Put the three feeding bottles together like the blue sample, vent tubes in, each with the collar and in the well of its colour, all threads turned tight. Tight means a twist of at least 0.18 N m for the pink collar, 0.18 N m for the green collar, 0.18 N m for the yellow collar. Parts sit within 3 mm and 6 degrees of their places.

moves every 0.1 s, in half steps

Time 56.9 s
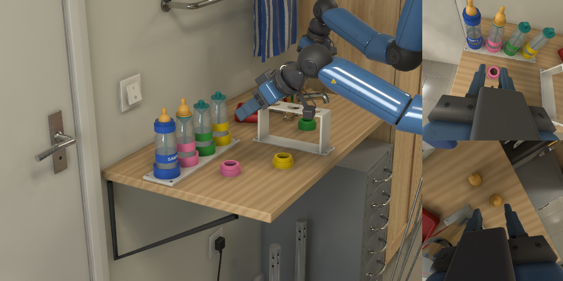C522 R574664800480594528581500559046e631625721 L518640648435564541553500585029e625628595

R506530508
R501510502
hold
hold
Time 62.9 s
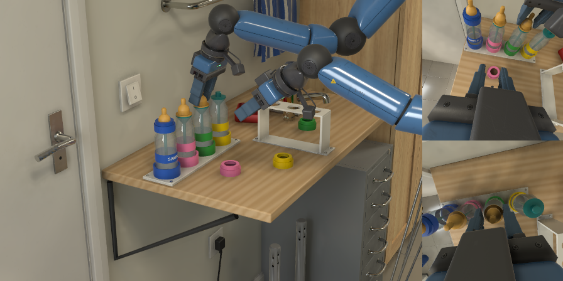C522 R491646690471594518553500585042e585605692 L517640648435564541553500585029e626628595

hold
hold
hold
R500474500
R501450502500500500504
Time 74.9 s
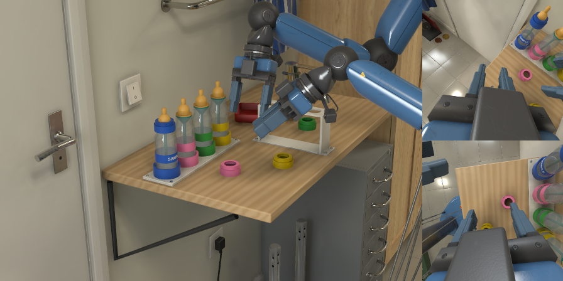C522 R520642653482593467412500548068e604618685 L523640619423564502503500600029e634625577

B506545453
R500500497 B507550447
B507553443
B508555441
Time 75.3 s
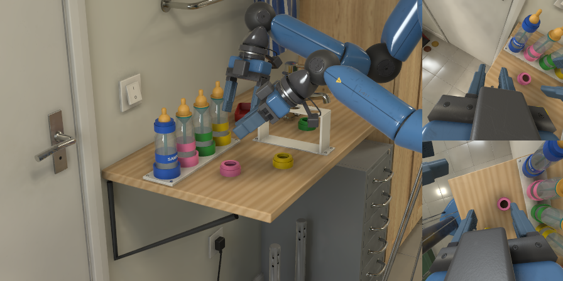C522 R515642653477593470422500562068e603618672 L512640619425564515519500598029e615625561

B508557440
B508556440
B508555441
B508553444
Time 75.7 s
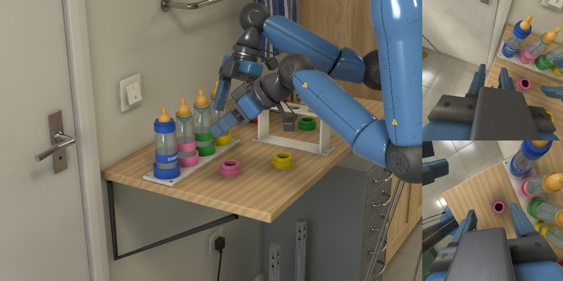C522 R509642654472593475434500575068e599618657 L500640622429564528537500593029e591625546

B507549447
B506543453
B504537459
B503531467
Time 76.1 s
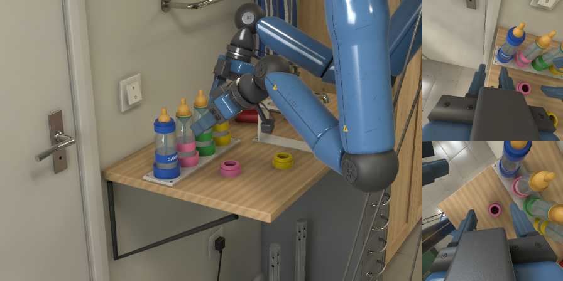C522 R505643657469593479446500584068e594618646 L491640626434564538550500587029e569625537

B502524474
B502516483
B501508492
hold
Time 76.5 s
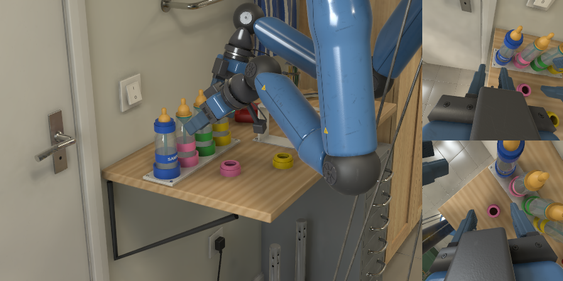C522 R504642657468593481449500586068e592618642 L489640627435564541553500585029e561625535

hold
hold
hold
hold
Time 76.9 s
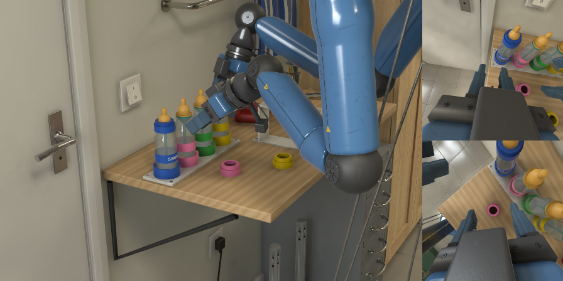C522 R504642658468593480449500586068e592618642 L490640628435564541553500585029e561625535

hold
hold
hold
hold
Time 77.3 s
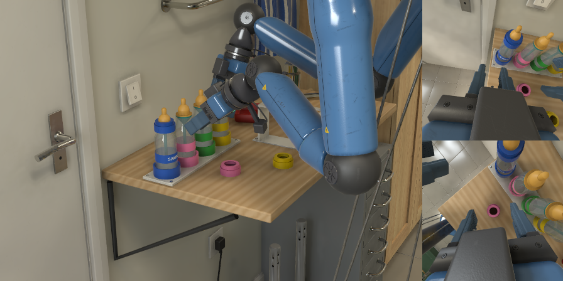C522 R504642658468593481449500586068e592618642 L489640627435564541553500585029e561625535

R512530501510496486500
R520562501520492470500
R524584502524490463500
R524594502526490463500
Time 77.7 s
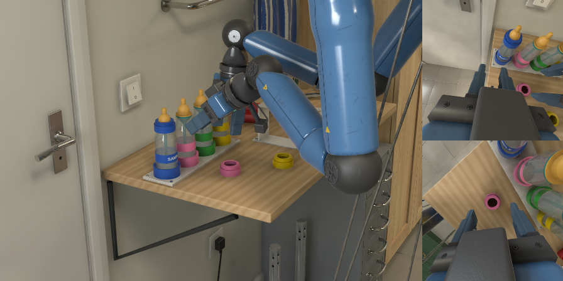C522 R508657658490599493444500583068e589617640 L489640628435564541553500585029e561625535

R518584502519494474500
R510562502510496486500
R506532501
R504508501502500499500
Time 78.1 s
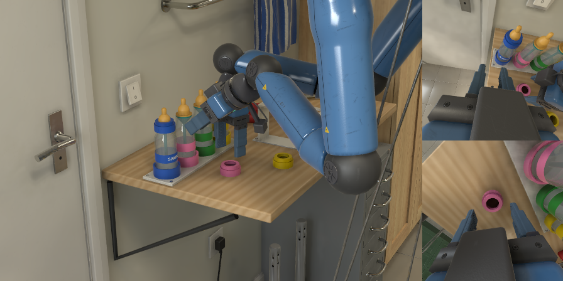C522 R510668659500600500442500581068e587616638 L489640628435564541553500585029e561625535

hold
hold
hold
hold
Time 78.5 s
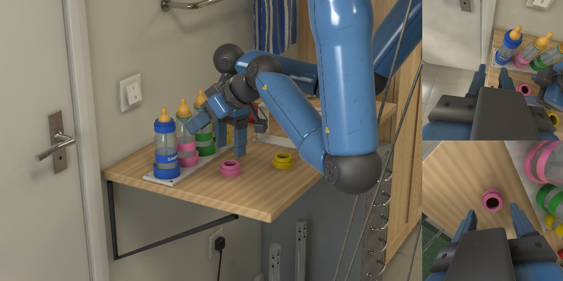C522 R510668658500600500442500581068e587616638 L489640628435564541553500585029e561625535

R498522500
R498544500500500502500
R500550498
R500544498
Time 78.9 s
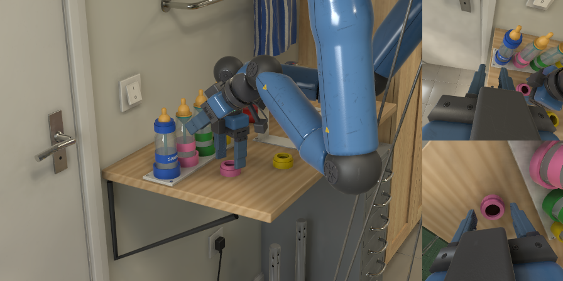C522 R510677658500600500442500581068e588616638 L489640628435564541553500585029e561625535

R500534500
R500524500500500500478
R500514500
R500506500
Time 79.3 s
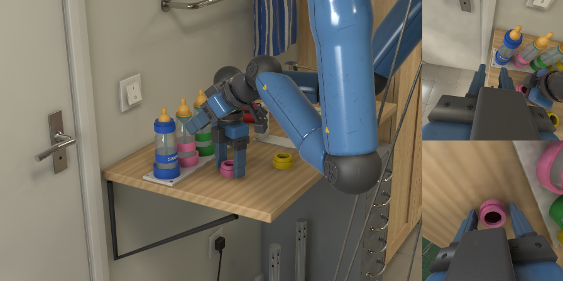C522 R510682658500600500442500581057e587616638 L489640628435564541553500585029e561625535

hold
hold
hold
R498482500500494500500
R496462501500488500500
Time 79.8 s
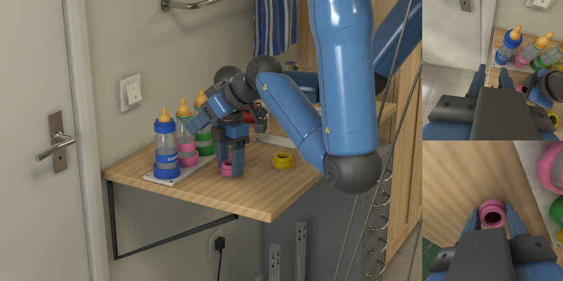C522 R510681658500600500441500580051e587616638 L489640628435564541553500585029e561625535

R485442502500478500500
R475428502500466500500 L498502501500500500539
R465414501499460498500 L484514513504500507500
R458406502499458498500 L471528526509500515500
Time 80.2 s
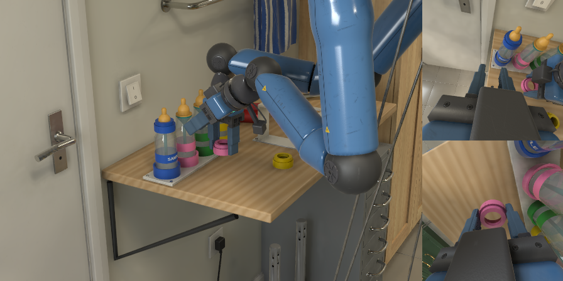C522 R505665659500600500424500564051e582613639 L488642629434562542553500585029e561625535

R456402501500456498500 L462546538512500517500
R455404499500454500500 L461558548516500520500
R451408498498450500500 L469562556515500522500
R447410499500442500500 L483560562514500520500
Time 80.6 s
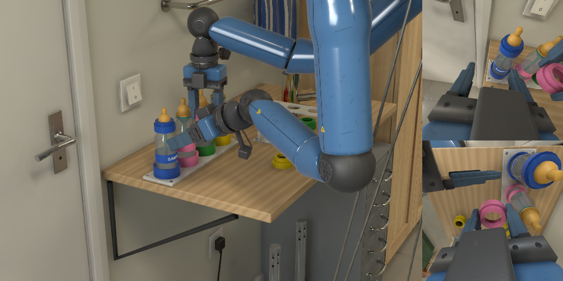C522 R495644659501600499406501533051e570603641 L480654639425547547553500585068e559627540

R444418502500428502500 L501548564511500515500
R444430509500416502500 L517534564508500510500
R457450524500412502500 L537518567
R474468539500410502500 L549508570501500502500
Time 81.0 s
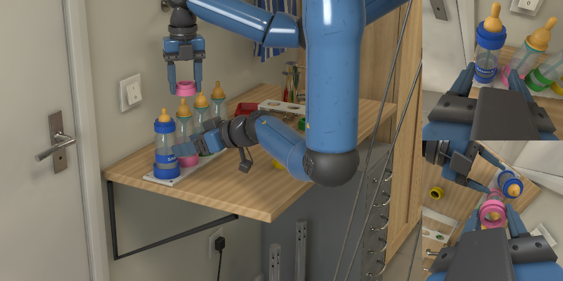C522 R483629661500600500404500473051e559589644 L483662653422538549553499585068e553628549

R490494549500412502500 L544500564500500502500
R498516549501416502500 L529500557
R502534533502428500500 L508504543
R500540516500444500500 L491508529
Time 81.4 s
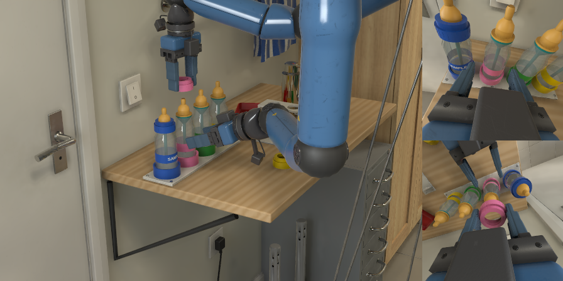C522 R482631671500600500437500422051e557585648 L489662666421537549553500585068e550628559

R499528504500468500500 L488506514
hold
hold
hold
